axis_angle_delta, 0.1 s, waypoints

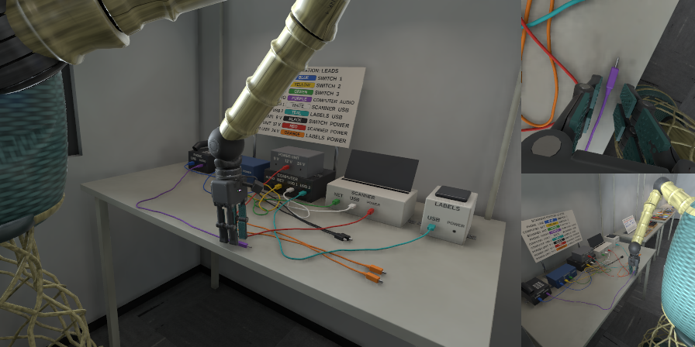R 480 -256 808, 2 -11 -99, -99 -17 0, 28. Base. Camera -67 -806 1188, 73 62 -27, 66 -75 4

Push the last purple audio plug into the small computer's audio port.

position: 0.0 0.0 -1.0; rotation: 0.75 -0.64 0.16 0.2
base: 0.0 0.0 0.0
